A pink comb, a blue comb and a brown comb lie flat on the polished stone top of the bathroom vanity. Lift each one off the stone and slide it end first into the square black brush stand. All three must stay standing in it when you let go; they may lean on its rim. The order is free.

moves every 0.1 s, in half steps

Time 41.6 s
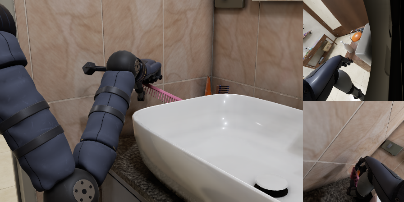C516 R496558497519582554527443577019t517523606i518570608m506545562r490542556l478542551e464579388 L424521542500600500478500402096t515512623i521394624m504394625r487393622l472396602e339484505

R557448541520540527500e481526605
R557452541519540529500
R559452539517540527500
R560456538517540527500
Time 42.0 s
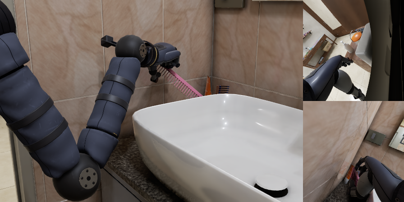C516 R509547506519578560560443556019t517523606i518570608m506545562r490542556l478542551e461582411 L424521542500600500478500402096t515512623i521394624m504394625r487393622l472396602e338484505

R564458536516540528500
R565464531513542528500
R570468528513542528500
R572474524512542529500
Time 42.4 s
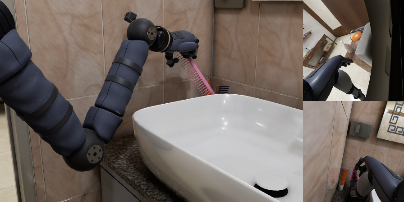C516 R524540513520575563585455528019t517523606i518570608m506545562r490542556l478542551e461577433 L424521542500600500478500402096t515512623i521394624m504394625r487393622l472396602e338484505

R575478521510542531500
R577484517509542529500
R576490512507542530500
R573498509506540532500
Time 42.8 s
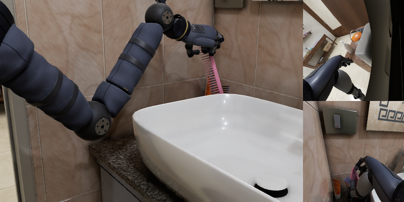C516 R541537516521576561597476497019t517523606i518570608m506545562r490542556l478542551e463566450 L424521542500600500478500402096t515512623i521394624m504394625r487393622l472396602e338484505

R568506506504540530500
R554512502503538526500
R540516501501534523500
R523518499500526518500
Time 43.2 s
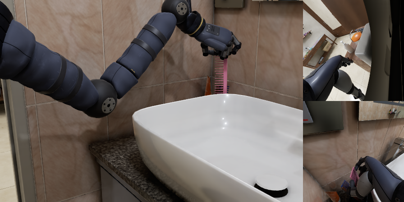C516 R551540517521579558596496471019t517523606i518570608m506545562r490542556l478542551e466555459 L424521542500600500478500402096t515512623i521394624m504394625r487393622l472396602e338484505

R512516498500520513500
hold
R500502500498504501500
hold
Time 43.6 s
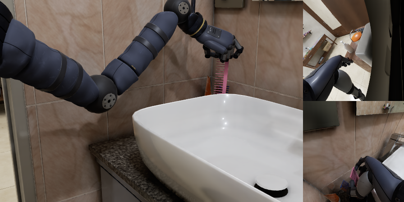C516 R552541516522580556593500464019t517523606i518570608m506545562r490542556l478542551e466553461 L424521542500600500478500402096t515512623i521394624m504394625r487393622l472396602e338484505

hold
R500516500497500503500
R498532501494500502500t502509498i501490496r500501500
R500544503491498502500
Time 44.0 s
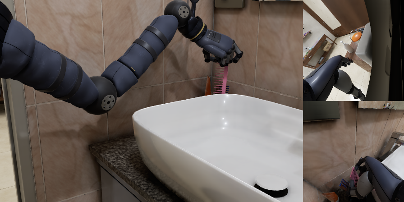C516 R552546517521582553593500464019t518523607i517569608m506545562r490543556l478542551e466554461 L424521542500600500478500402096t515512623i521394624m504394625r487393622l472396602e338484505

R501550504490498503500
R500550503491500505500
R500546503493500504500
R500536503494500502500
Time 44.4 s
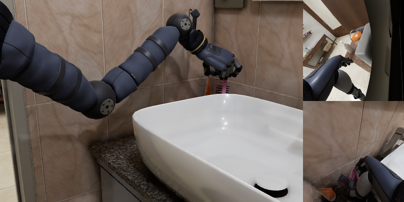C516 R552557517518586548594500465019t518523607i517569608m506545562r490543556l478542551e465556459 L424521542500600500478500402096t515512623i521394624m504394625r487393622l472396602e339484505

R498528501494500502500
R498514501
hold
Rt499509496
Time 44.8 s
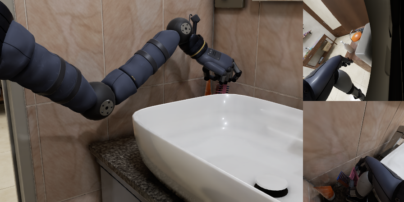C516 R552560517517587546594500465019t518523607i517569608m506545562r490543556l478542551e465557459 L424521542500600500478500402096t515512623i521394624m504394625r487393622l472396602e339484505

hold
Rt500507498i501493498
R500500500t500502499i500497499
R500502500t501499500i500501500
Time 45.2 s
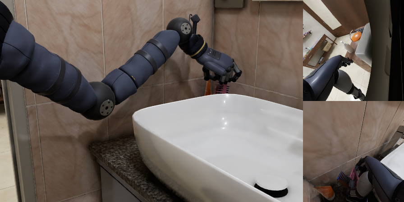C516 R552560517517587546594500465020t518523607i517570608m506545562r490543556l478542551e465557459 L424521542500600500478500402096t515512623i521394624m504394625r487393622l472396602e339484505

Rt500497500i500502500
Rt500496501i500503500
Rt499495500i499504499
Ri499506500m500499505r500498503l501498502
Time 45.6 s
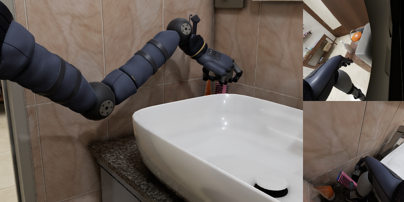C516 R552560517517587546594500465027t518518607i516574608m506545563r490543556l478542551e465557459 L424521542500600500478500402096t515512623i521394624m504394625r487393622l472396602e339484505

Rt499497500m500498507r500499503l501498503
Rt499499500i500502500m500499509r500498507l500498506
R499498498499498498500t498497502i499503502m500500506r500499505l500499505
R492492494501492494500t498492510i499507510m500500504r500500504
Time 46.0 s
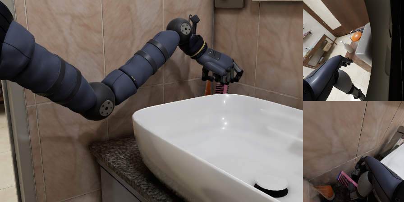C516 R552559517517587546594499466032t516515608i515579609m506543572r490541563l478539557e465557459 L424521542500600500478500402096t515512623i521394624m504394625r487393622l472396602e338484505

R485486489501484489500t499493509m500500502r500500502l501500502
R470482486500476484500i500505506r500500502l501500502e490540466
R456478485499468480500m500500501
R445474484501462476500t500499501r500499501l500500501
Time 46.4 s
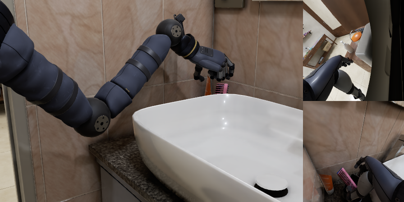C516 R545555514519585550598486485041t515509617i515586618m506543574r490541565l479539559e462565452 L424521542500600500478500402096t515512623i521394624m504394625r487393622l472396602e339484505

R436472486501460473500
R433472485500458472500
R432472487500458472500
R433474485500458472500
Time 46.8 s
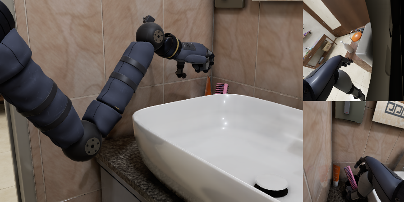C516 R530549512521580556593465515042t515508617i515586618m506543574r490540566l479539560e458575441 L424521542500600500478500402096t515512623i521394624m504394625r487393622l472396602e339484505

R437474487500460472500
R444476489499464474500
R450478493499468477500
R461484494500474482500
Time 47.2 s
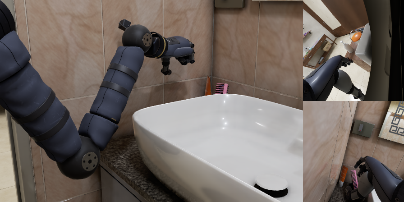C516 R518544510521577560577449538042t515508617i515586618m506543574r490540566l479539560e459580429 L424521542500600500478500402096t515512623i521394624m504394625r487393622l472396602e339484505

R473490496500480487500
R486494499501488494500
hold
R500498500500500500500
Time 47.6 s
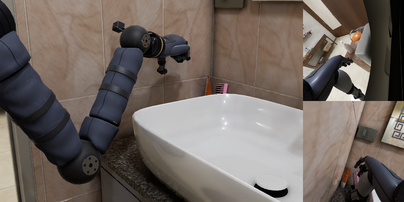C516 R515543510520576562572446543042t515508617i515586618m506543574r490540566l479539560e460581425 L424521542500600500478500402096t515512623i521394624m504394625r487393622l472396602e339484505

R500500500
hold
hold
hold
